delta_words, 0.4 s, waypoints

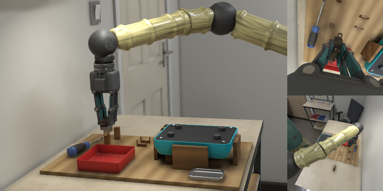R -128 359 1409, 0 100 0, 96 0 -30, 20. Base. Camera 1339, -1 20 98, 100 4 0

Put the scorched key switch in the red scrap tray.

R left 27 down 18 near 80 tipaway 0 close 20 B500500500
